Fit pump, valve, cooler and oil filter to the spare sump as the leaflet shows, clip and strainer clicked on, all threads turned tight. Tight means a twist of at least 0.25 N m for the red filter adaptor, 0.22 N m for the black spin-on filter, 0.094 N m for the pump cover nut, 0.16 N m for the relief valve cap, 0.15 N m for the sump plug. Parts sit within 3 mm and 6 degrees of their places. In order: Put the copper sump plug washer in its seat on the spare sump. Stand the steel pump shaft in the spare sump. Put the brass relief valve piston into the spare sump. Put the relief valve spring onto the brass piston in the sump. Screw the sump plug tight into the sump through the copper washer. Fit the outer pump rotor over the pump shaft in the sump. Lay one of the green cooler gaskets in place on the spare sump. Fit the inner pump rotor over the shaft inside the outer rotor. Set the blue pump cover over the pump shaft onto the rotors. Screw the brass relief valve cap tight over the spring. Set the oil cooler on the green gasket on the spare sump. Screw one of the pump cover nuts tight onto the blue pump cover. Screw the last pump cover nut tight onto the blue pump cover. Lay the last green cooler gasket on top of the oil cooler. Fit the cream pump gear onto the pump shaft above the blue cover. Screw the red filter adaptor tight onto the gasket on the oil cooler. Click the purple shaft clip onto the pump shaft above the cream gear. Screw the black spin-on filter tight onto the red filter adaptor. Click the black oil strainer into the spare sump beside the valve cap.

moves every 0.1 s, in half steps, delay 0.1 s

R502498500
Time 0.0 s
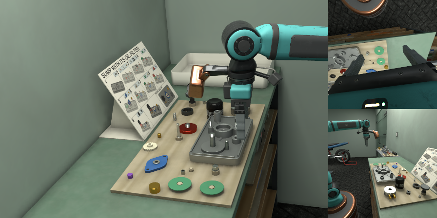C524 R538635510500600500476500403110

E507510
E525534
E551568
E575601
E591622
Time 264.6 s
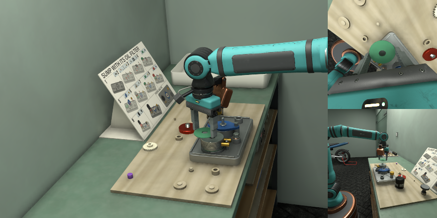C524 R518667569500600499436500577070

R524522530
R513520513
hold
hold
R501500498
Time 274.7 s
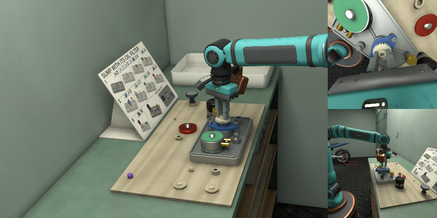C524 R535671601500600500437500577021

R503512497
R501510498
R501510498
R501510498
hold
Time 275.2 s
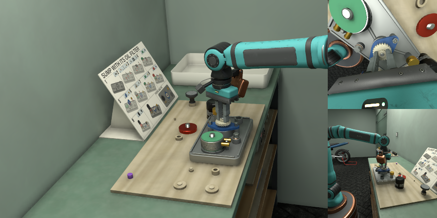C524 R535674601500600500437500577021

hold
hold
R501502498500500500510
R501502498500500500508
hold
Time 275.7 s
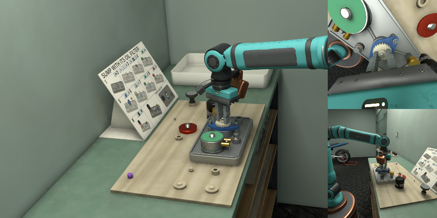C524 R535675601500600500437500577030

R501500498
R500490497500496500500
R498472499500490500500
R491454508500474500500
R475444523500452500500
R455450541500426500500
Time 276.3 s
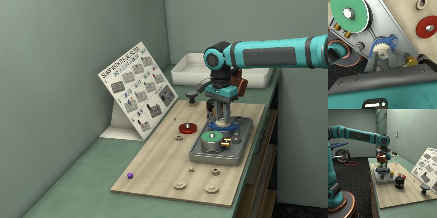C524 R535672601500600500433500575029

R439466555500402500500
R431480561500386500540
R431490563501376502540
R430496561501372502540
R432500561500370502532
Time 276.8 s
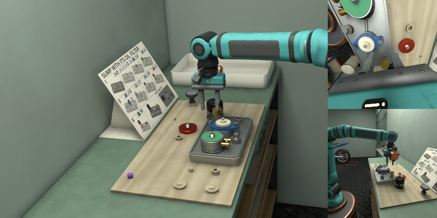C524 R524666611501600500403501522052

R433506560500370500500
R434514559500372500500
R438528554500378500500
R444542548501388503500
R457554538500402503500
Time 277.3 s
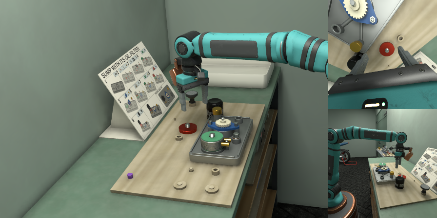C524 R511668623501600500419500441084

R470560527501418501500
R484560515500438500500
R491550505500460500500
R498536501500478500500
R500520500
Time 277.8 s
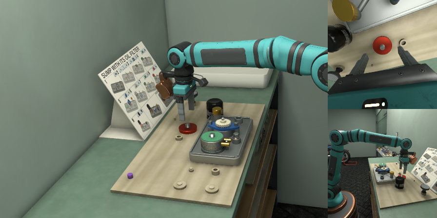C524 R505679628500600500461500408084

hold
R501502497501498502500
hold
R501498497
hold
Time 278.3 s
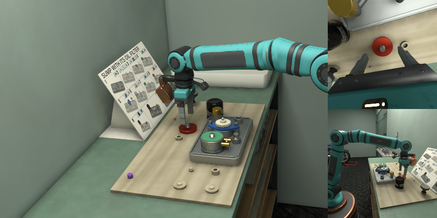C524 R505682628500600500465500406084

R501504497
R501520497
R503536497
R501546497
R503546497
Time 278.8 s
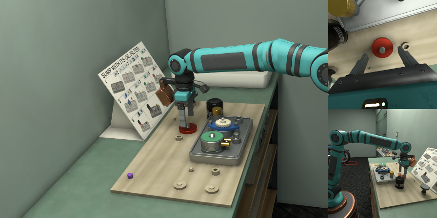C524 R504685628499600500465500406084

R501540497
R501532497
R501522497
hold
hold
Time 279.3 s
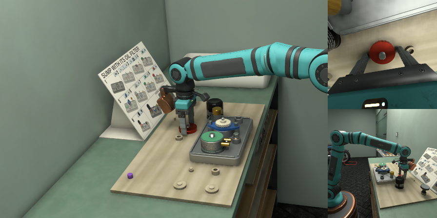C524 R504693628500600500465500406084

R501500497500500500460
R501498497500500500460
R501498497500500500460
R501498497500500500490
R501498497500500500490
R501498497500500500490
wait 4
R502476499
R503452497500496500500
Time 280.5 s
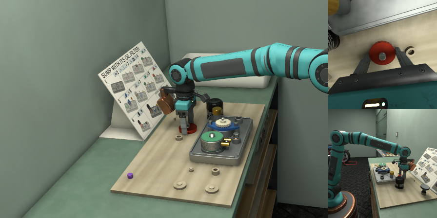C524 R504694628500600500465500406069

R505418492500480500500
R508396480502456499500
R515394457502422499500
R523406433500394500500
R530426416500372500500
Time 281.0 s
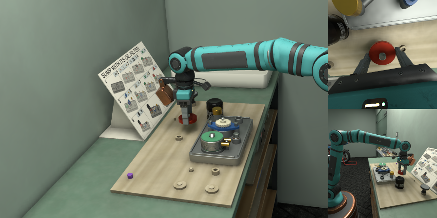C524 R505680626500600500483500402069

R534446407500364500500
R534462406500358500500
R534474408500358500500
R535480407498358499500
R534484408498358499500
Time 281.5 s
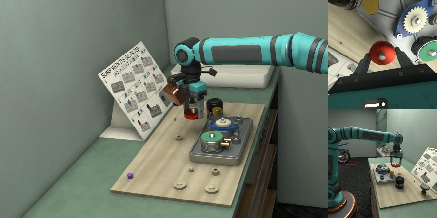C524 R511670610499600501565501424069

R535488406499358498500
R535492403500358500500
R535494402500366500500
R534496404500376500500
R533496408500394500500
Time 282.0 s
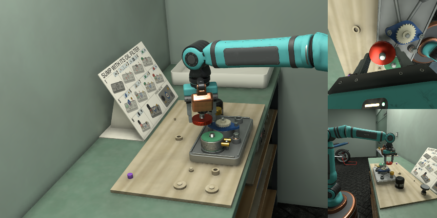C524 R517668592500600500600500508069

R529498417500412500500
R525502434500438500500
R517508452500460500500
R511508473
R505506486500490500500
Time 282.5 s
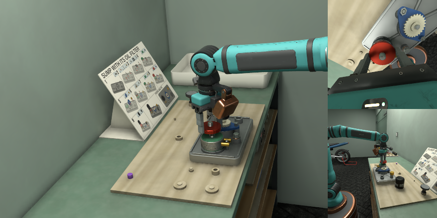C524 R523669577500600500580500560069

hold
hold
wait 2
R503498500498500499500
R502502501
R502506501
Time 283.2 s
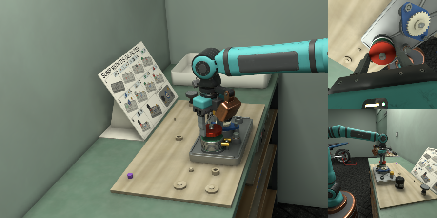C524 R523670576500600500577500564069

R500508500
R501510498
R501510498
hold
R501504498
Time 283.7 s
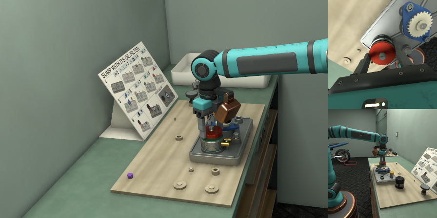C524 R523672576500600500577500564069

R501500498
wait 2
R501500498500544500500
R501500498500590500500
R501500498501630498500
R501500498501646498500
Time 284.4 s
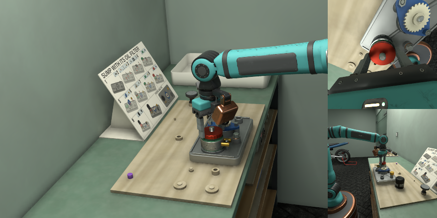C524 R523673576500600500590500543069

R501500498501652498500
R500500498500652498500
R500500498500654498500
R501500498500654498500
R501500497501654497500
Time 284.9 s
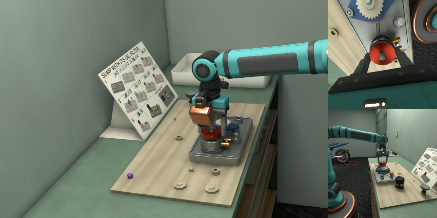C524 R523673576500600500590500456069

R500500497500654497500
R500500497500654497500
R499500497500654500500
R499500497500654500500
R498500500500654500500
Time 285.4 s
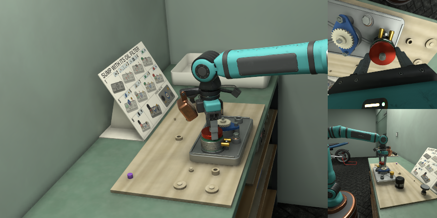C524 R523673576501600500510500401069

R500500500500654500500
R500500500500654500500
R500500500500654500500
R500500500503654500500
R500500500503654500500
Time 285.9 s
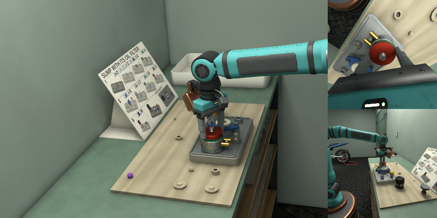C524 R523673576501600499415500447069

R500500500503654499500
R500500500502654499500
R500500500502654498500
R500500500502654498500
R501500502501654497500
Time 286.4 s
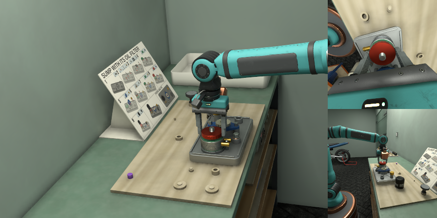C524 R523673576500600499406500535069

R503500501501654497500
R503500500500654497500
R503500499499654497500
R503500499499646497500
R502500498500608500500
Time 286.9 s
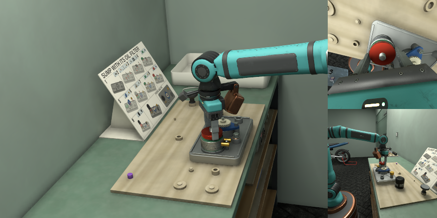C524 R523673576500600500491500600069

R502500500500564500500
hold
hold
hold
hold
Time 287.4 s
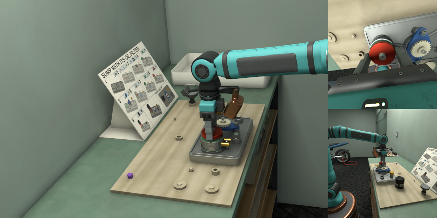C524 R523673576500600500528500596069

R502496499
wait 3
R502498499500456500511
R502500499498412501500
R502502499498374501500
R502502498500360500500
R502500498500356502500
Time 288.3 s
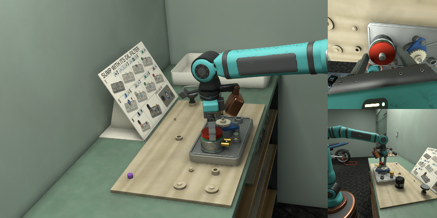C524 R523673576500600499495501600080

R502498499501354502500
R503498499501354503500
R501498498502354501500
R501498499501352501500
R501496497500352500500
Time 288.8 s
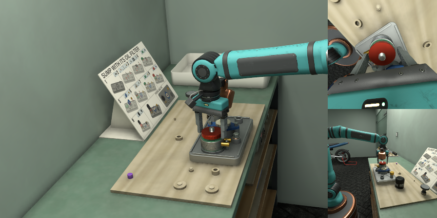C524 R523673576500600500421500561080

R501496497500352500500
R502496498500354500500
R502498498500354500500
R502498499500354500500
R503498499502354501500
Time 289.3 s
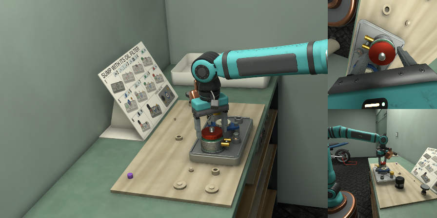C524 R523673576500600500405500468080

R503498500502352501500
R503498500500352500500
R502498499500352500500
R502498499498354501500
R502498498498354500500
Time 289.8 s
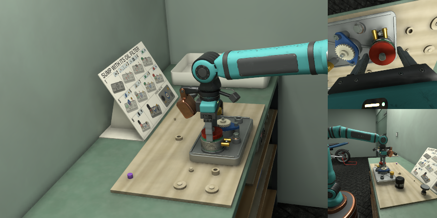C524 R523673576500600501483501401080

R502498498500354500500
R500498498500354500500
R501498498500352500500
R501496498500352500500
R503498500500352500500
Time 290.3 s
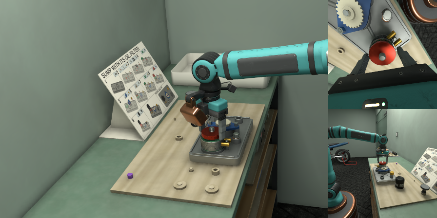C524 R523673576500600500565500424080

R502498499500354500500
R502498499500354500500
R502498500500354500500
R502498500500354500500
R502498498500360500500
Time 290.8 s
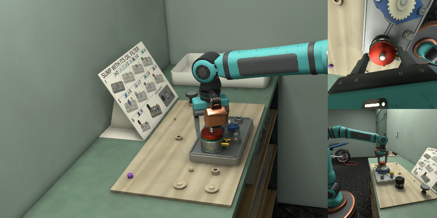C524 R523673576500600500598500521080

R501498498500396500500
hold
R501496499501474499500
hold
hold
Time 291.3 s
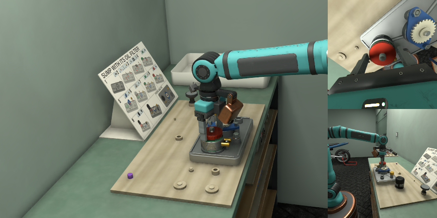C524 R523673576500600500566500575080

R502498499
R502498499500508500460
R502498499500544500460
R502498499500586500460
R501498499500620500490
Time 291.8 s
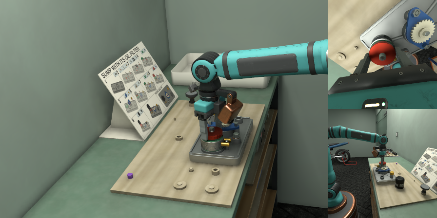C524 R523673576500600500568500573069

R501498498500638500490
R501498498500644500490
R501498498499646502500
R500498498500646502500
R502498498500648502500
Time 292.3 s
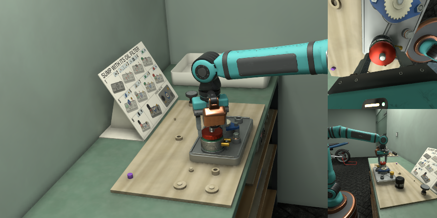C524 R523673576500600500600500496069

R501498498500648502500
R501498497501648502500
R502498499501646502500
R501498499500646500500
R501498498500646500500
